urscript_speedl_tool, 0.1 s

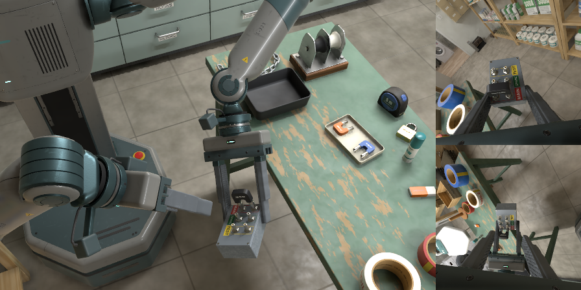R -51 638 355, 58 78 25, -80 47 37, 61. L 55 775 405, 13 60 -79, -88 44 19, 70. Camera 905, 0 80 60, 100 0 0

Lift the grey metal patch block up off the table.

speedl(in_tool([-0.017, -0.013, 0.096, -0.06, 0.06, -0.10]), a=5) # right
rq_move(134) # right
speedl(in_tool([0.029, -0.002, 0.019, -0.08, 0.06, 0.13]), a=5) # left
rq_move(136) # left
